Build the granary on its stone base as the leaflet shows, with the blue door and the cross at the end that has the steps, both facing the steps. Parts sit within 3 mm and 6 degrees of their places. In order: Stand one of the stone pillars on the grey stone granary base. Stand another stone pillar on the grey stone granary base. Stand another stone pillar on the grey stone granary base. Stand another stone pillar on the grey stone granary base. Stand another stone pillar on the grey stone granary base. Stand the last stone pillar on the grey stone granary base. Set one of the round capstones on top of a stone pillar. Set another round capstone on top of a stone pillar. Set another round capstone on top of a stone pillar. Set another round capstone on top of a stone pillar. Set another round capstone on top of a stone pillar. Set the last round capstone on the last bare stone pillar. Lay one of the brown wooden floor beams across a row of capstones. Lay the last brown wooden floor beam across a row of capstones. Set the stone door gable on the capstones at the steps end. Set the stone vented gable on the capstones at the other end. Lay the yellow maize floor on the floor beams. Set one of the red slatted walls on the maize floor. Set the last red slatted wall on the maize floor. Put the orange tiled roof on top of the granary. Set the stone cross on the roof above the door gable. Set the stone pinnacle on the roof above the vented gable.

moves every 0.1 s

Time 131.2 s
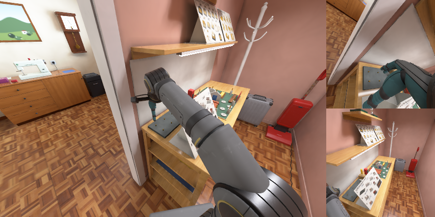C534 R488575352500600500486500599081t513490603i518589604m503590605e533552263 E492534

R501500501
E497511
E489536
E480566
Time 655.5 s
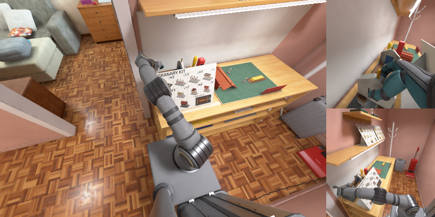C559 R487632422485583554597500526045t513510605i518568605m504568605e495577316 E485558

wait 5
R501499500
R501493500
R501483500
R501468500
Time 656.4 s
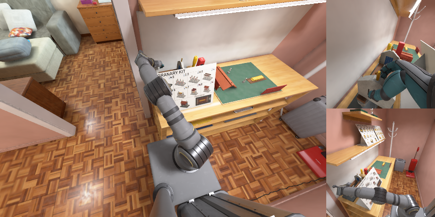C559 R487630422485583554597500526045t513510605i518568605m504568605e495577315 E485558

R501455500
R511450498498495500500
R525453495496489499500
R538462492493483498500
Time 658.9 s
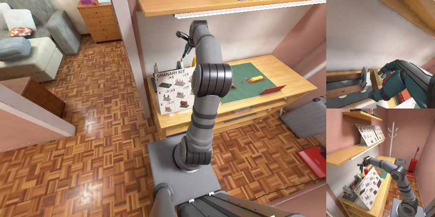C558 R534598410473596511548504588045t513510605i518568605m504568605e533551303 E485558

B500470501
B500462501
B500455501
B500449501
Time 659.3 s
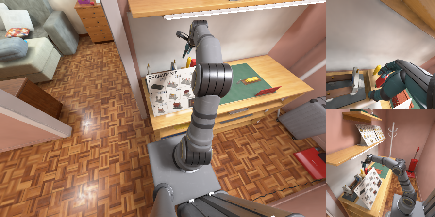C558 R534598410473596511548504588045t513510605i518568605m504568605e534551303 E485558

R501500500 B501443501
B501437501
B500433501
B500430501
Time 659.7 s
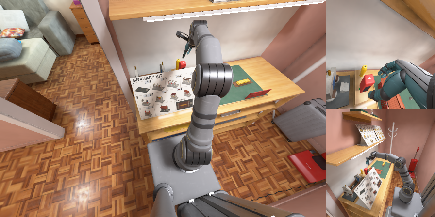C559 R534598410473596511548504588045t513510605i518568605m504568605e531551302 E485558

B500428501
B501426501
B501426501
B500427502
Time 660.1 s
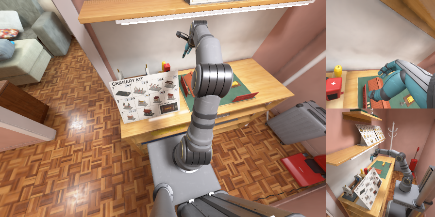C558 R534598410473596511548504588045t513510605i518568605m504568605e535551304 E485558

B500429502
B500432501
B500436501
B500441501
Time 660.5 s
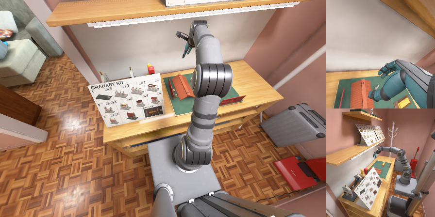C559 R534598410473596511548504588045t513510605i518568605m504568605e534551303 E485558

B501446501
B501453501
B500460501
B500468500
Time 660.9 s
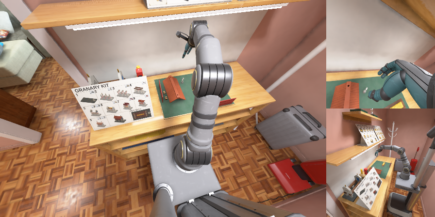C559 R534598410472596511548504588045t513510605i518568605m504568605e530551302 E485558

B500476500
B500484500
hold
hold
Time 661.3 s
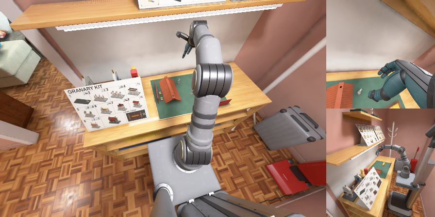C559 R534598410472596511548504588045t513510605i518568605m504568605e530551302 E485558

hold
hold
hold
hold
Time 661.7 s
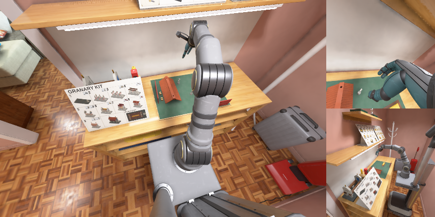C559 R534598410473596511548504588045t513510605i518568605m504568605e531551302 E485558

hold
R509510499499497499500
R519522498499494498500
R531536497498490497500
R538544496498487496500
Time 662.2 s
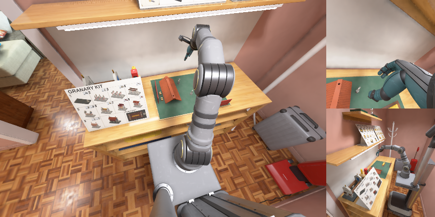C558 R538603410474596508543504590045t513510605i518568605m504568605e533552303 E485558

R542549496497484495500
R544551495497481494500
R544553495497479493500
R544553495498478493500
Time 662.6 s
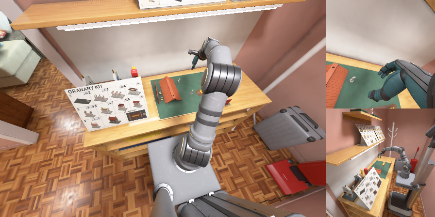C559 R552619408479598500526505597045t513510605i518568605m504568605e541555307 E485558

R544552495498478492500
R545551494499478492500
R546550494499477492500
R548549493499478492500
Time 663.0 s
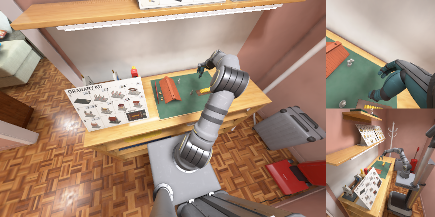C559 R564634406487599495505506600045t513510605i518568605m504568605e552563312 E485558

R550546493500479492500
R552543493500480493500
R549540493501482494500
R543537494501485495500
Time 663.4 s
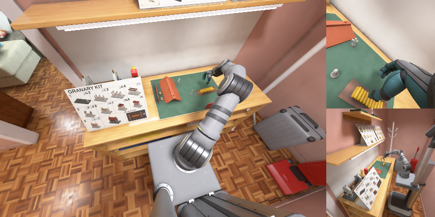C559 R580649404496600492482507598045t513510605i518568605m504568605e563574315 E485558

R531534495501490496500
R518530497501493497500
R509523498
R503516500
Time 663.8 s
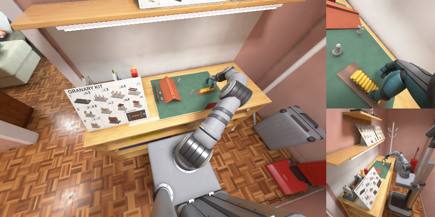C559 R590660402502600493470507595045t513510605i518568605m504568605e569583316 E485558

R501509500
R500505500
hold
R500501500
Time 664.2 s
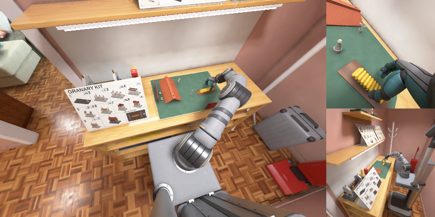C559 R591663402502600494470507595045t513510605i518568605m504568605e569584316 E485558

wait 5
R499500501
hold
hold
R499500500
hold
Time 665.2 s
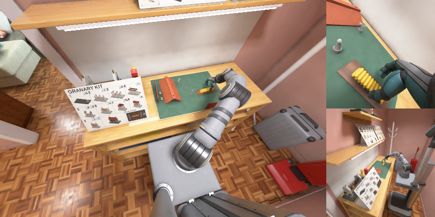C559 R591663403502600494470507595045t513510605i518568605m504568605e569584316 E485558

hold
hold
R500508501
R500516501499500500500
R500522501
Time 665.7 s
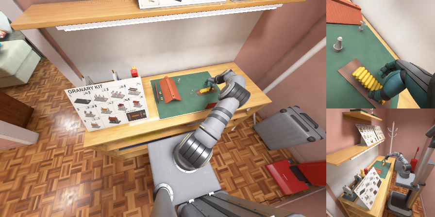C558 R591665403502600494470507595045t513510605i518568605m504568605e569585317 E485558

R499521500
R499514500
hold
hold
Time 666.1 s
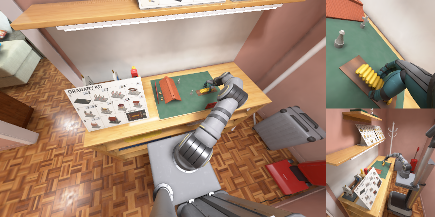C559 R590670403502600493470507595045t513510605i518568605m504568605e570589318 E485558

R500501500
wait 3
Rt500504500i500497500m500497500
Rt500506500i500495500m500495500
Rm500495500
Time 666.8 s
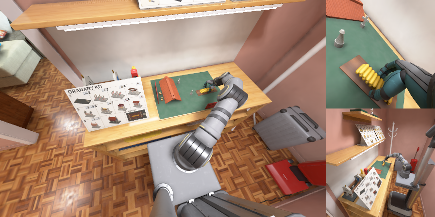C559 R591671403502600493470507595040t513513605i518565605m504566605e570589318 E485558

Rt500505500i500495500m500495500
Rt500505500i500494500m500495500
Rt500505500m500495500
Rt500505500i500494500m500495500
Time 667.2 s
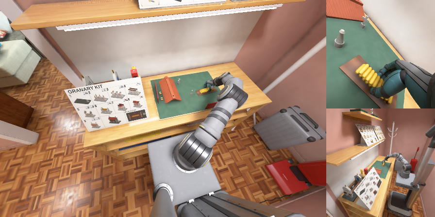C559 R591671403502600493470507595029t513518605i518560606m504560606e570589318 E485558

Rt500500499i500499500m500497500
Rt500505499i499496499m500499499
Rt501511497i499494498m500498498
R500498500t501515497i499492498m500497499
R500488500m500496499
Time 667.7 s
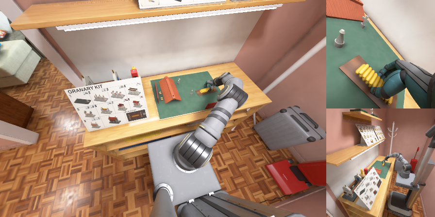C559 R591671403502600493470507595027t513519604i518558605m504559605e570589318 E485558

R498477500i500492498
R488464497501500500500
R476457494t501512497i500491498
R462455489502500500500
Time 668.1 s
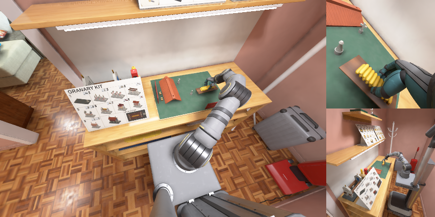C559 R588662402502600494470507595027t513520604i518558605m504559605e568581316 E485558

R451457486502500501500
R445458484502501501500
R443459483502501501500
R442458483503501501500
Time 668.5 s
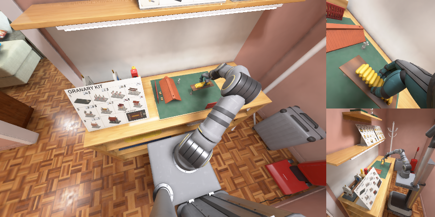C559 R574650398502600496471504596027t513520604i518558605m504559605e561565308 E485558

R443457483503501501500
R444456484503501501500
R445455484503501502500
R446454485503500502500
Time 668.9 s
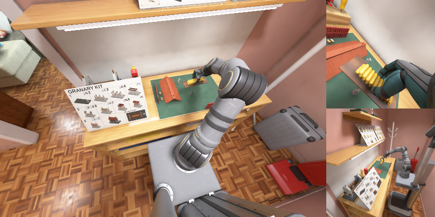C559 R554634393501600500472500596027t513520604i518558605m504559605e550553299 E485558

R447453485503500502500
R447453485503501501500
R447453485503501501500
R447453485
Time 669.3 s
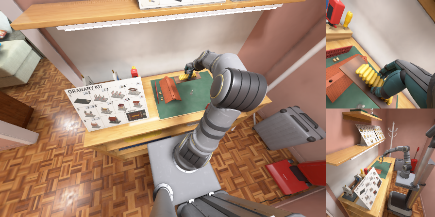C558 R537619388499600504473496596027t513520604i518558605m504559605e539546289 E485558

R447453485502501501500
R448454485502501501500
R449455485502501501500
R454460487502500501500
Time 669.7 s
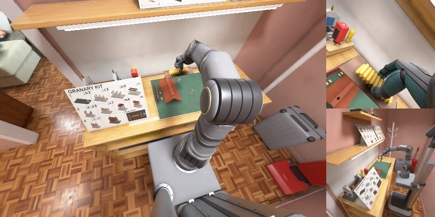C558 R521605383499600507474493596027t513519604i518558605m504559605e530543279 E485558

R462466489502500501500
R474477493
hold
hold
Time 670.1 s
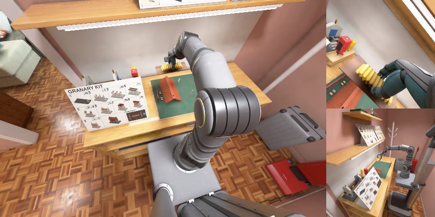C558 R511596380498600509474491596027t513520604i518558605m504559605e527543274 E485558

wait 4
R501500501
hold
hold
R501500501 B500502500
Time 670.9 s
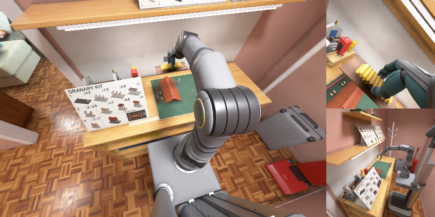C558 R510596380498600508474491596027t513520604i518558605m504559605e527543274 E485558

B500509500
B500519500
B501529499
B501538499
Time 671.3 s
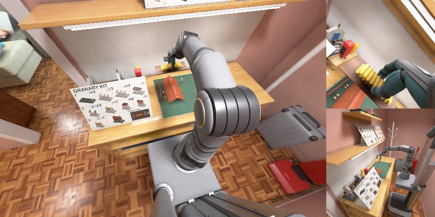C558 R510596380498600508474491596027t513520604i518558605m504559605e528543275 E485558

B501547499
B500554499
B501560499
B501565499
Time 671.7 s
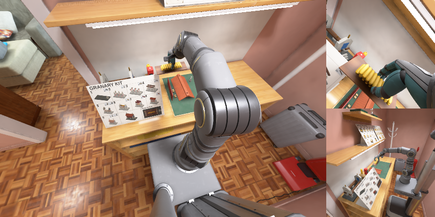C558 R510596380498600508474491596027t513520604i518558605m504559605e527543274 E485558

B501569499
B501572499
B501572499
B501571499
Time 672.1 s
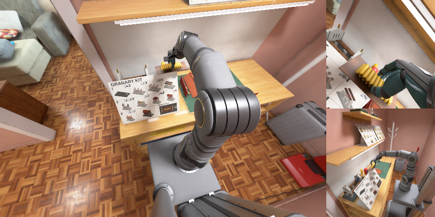C558 R510596380498600509474491596027t513520604i518558605m504559605e531543275 E485558

B501568499
B501564499
B501559499
B501553499
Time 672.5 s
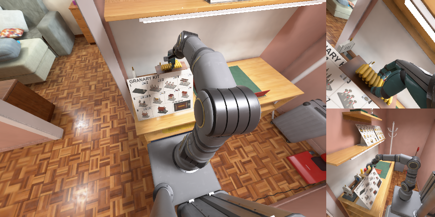C558 R511596380498600509474491596027t513520604i518558605m504559605e530543275 E485558

B501545499
B500536499
B500526499
B500516500
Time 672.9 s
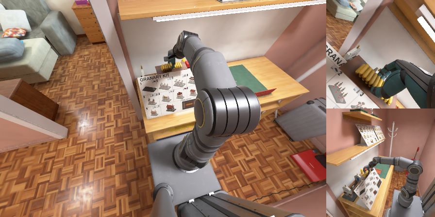C558 R511596380498600509474491596027t513520604i518558605m504559605e528543274 E485558

hold
hold
hold
hold
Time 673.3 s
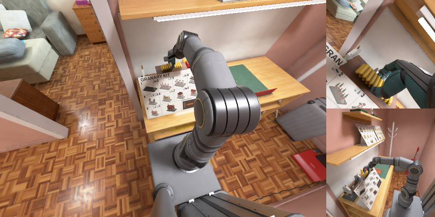C558 R510596380498600508474491596027t513520604i518558605m504559605e527543274 E485558

R498500502
R493499511499499500500
R484498522498497500500
R475499534497496499500
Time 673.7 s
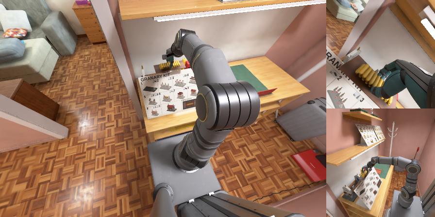C558 R508596383498600508473492596027t513519604i518558605m504559605e528543278 E485558

R469500542497495499500
R466504546499495500500
R467509548501496502500
R469517547504497503500
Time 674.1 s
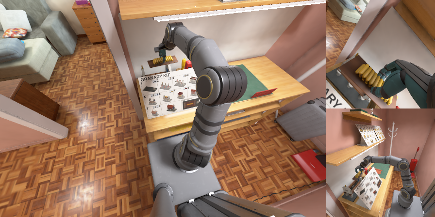C559 R497597398497600505468494594027t513520604i518558605m504559605e533548295 E485558

R473525545507499505500
R477533543508500505500
R480537540507502505500
R483535537501503501500
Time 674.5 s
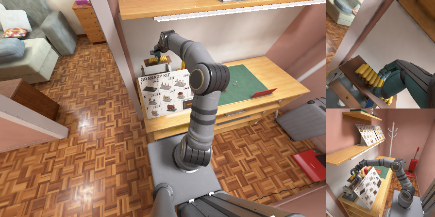C559 R490605410493599511468487594027t513519604i518558605m504559605e532555308 E485558

R486530534493504497500
R489524528488505494500
R492520521486504493500
R495518513488503494500
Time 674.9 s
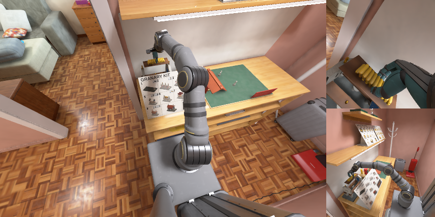C559 R486614419498600501472498596027t513519604i518558605m504559605e525567321 E485558

R497518508491502495500
R499516505
R500513502
hold
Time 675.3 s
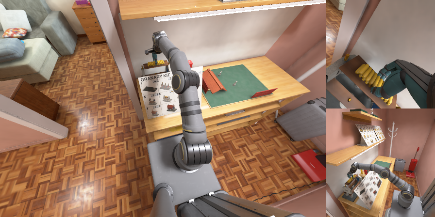C559 R486620421502600493474507596027t513519604i518558605m504559605e521576326 E485558

R501504500
hold
R500501500
hold
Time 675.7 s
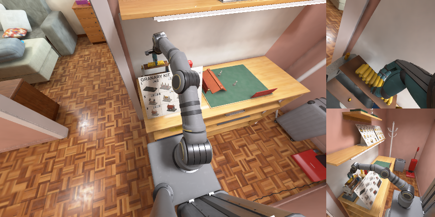C559 R486621421502600493474507596027t513519604i518558605m504559605e521575326 E485558

R500500500
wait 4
R501499499
hold
hold
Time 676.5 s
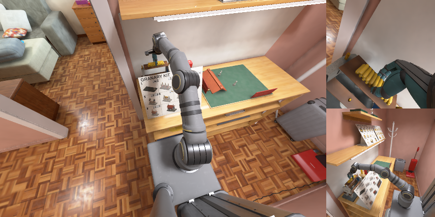C559 R486621421502600493474507596027t513519604i518558605m504559605e521575326 E485558

R500499499
hold
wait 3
R501497500
R501494500
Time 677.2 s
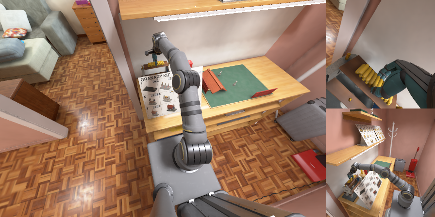C559 R486621421502600493474507596027t513519604i518558605m504559605e521575326 E485558

R501495500498500501500
R501498500496499502500
R501501501495499503500
R502503501494499503500
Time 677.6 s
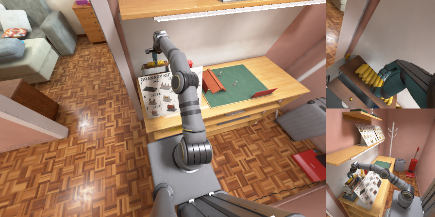C559 R486620421501600490473509596027t513519604i518558605m504559605e521577327 E485558

hold
R501503500
R501503500
R501504500
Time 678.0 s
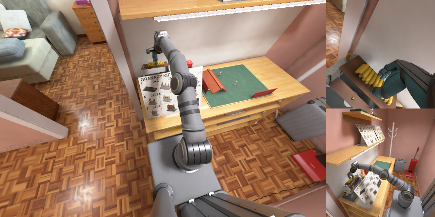C559 R486621421499599487472512595027t513519604i518558605m504559605e520581329 E485558

R501504500
R501504500
R500504500
R500505500
